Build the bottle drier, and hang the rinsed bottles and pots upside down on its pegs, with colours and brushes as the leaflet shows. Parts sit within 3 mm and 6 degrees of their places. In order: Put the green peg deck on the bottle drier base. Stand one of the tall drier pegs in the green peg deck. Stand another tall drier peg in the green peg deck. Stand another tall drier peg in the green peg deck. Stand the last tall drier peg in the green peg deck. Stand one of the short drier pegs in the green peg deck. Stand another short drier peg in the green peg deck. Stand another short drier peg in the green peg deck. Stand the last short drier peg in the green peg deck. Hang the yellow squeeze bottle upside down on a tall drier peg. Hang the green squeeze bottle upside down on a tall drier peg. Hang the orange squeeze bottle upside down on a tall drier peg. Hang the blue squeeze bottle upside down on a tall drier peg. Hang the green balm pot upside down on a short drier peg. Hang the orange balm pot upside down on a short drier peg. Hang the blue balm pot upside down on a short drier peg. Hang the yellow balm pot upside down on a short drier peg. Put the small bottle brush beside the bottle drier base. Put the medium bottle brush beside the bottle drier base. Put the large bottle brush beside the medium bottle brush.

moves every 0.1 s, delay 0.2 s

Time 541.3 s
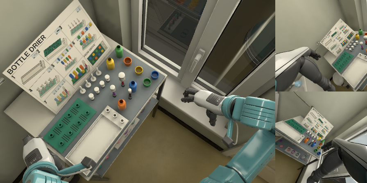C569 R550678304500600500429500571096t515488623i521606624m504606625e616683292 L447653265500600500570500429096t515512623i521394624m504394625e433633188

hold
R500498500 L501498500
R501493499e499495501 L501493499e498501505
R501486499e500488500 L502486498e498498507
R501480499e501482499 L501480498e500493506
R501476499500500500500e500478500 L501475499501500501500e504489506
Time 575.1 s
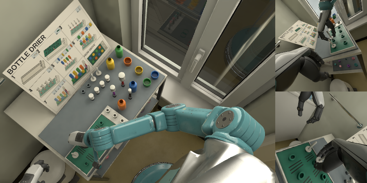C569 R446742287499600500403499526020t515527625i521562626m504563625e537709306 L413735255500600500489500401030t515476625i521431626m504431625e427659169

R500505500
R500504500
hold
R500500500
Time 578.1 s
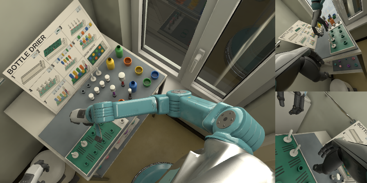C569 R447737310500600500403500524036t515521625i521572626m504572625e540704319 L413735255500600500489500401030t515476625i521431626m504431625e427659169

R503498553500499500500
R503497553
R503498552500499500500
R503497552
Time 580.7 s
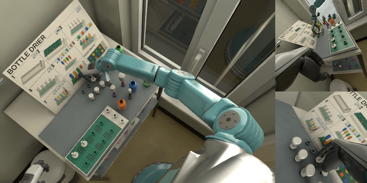C569 R450750364500600500402500519021t515526625i521563626m504562625e539692333 L413735255500600500489500401030t515476625i521431626m504431625e427659169

Rt500507498i500495499m500500499
R500496500
R500488500m500498500
R500476500i499496499
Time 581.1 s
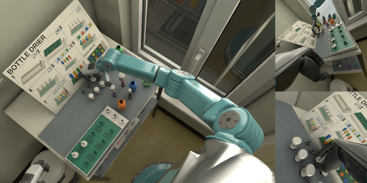C569 R450750364500600500402500519020t515528625i522562626m504562625e539692333 L413735255500600500489500401030t515476625i521431626m504431625e427659169

R500464499
R501463489500501500500
R502474471
R503488456500502500500e513508498
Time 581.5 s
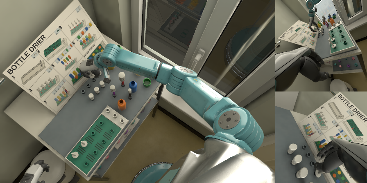C569 R450739363500600500402499519020t515528624i521562626m504562626e541691335 L413735255500600500489500401030t515476625i521431626m504431625e427659169

R504496448e511512494
R504499446
R504500444499501500500
R504499444499502500500
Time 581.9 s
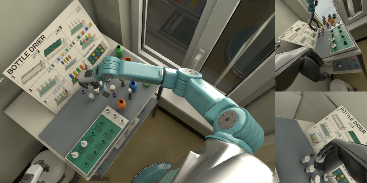C569 R452734342499600501402499522020t515528624i521562626m504562626e547695333 L414735255500600500489500401030t515476625i521431626m504431625e427659169

R504499444
R503499445500501499500
R503500444500501499500
R503503448500501500500
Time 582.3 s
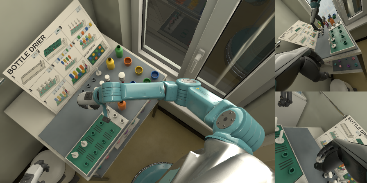C569 R453733321499600500403499524020t515528624i521562626m504562626e547700328 L413735255500600500489500401030t515476625i521431626m504431625e427659169

R503510455500501500500
R503516469
R501519486499501500500
R500516497
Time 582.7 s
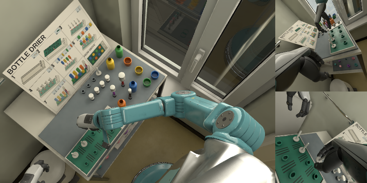C569 R454737300500600501403499525020t515528624i521562626m504562626e545707317 L413735255500600500489500401030t515476625i521431626m504431625e427659169

R500508500500500500500
hold
hold
Rt501505499m500497498
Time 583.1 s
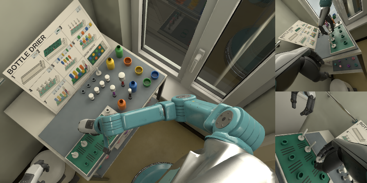C569 R454741299500600500403499526020t515528624i521562626m504562626e546708315 L413735255500600500489500401030t515476625i521431626m504431625e427659169

hold
hold
hold
R499503500
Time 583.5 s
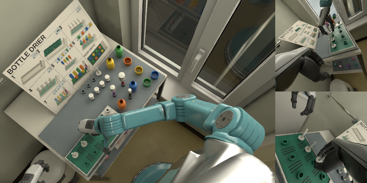C569 R454741299500600500403500526019t515527624i521562626m504561625e546708315 L413735255500600500489500401030t515476625i521431626m504431625e427659169

R499505500
R500506500
R500505500
R500505500
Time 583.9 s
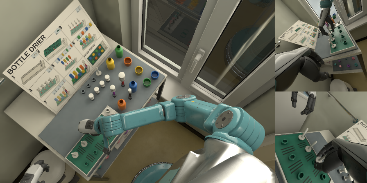C569 R454742299500600500403500526019t515527624i521562626m504561625e546708315 L413735255500600500489500401030t515476625i521431626m504431625e427659169

R500505500
hold
hold
hold
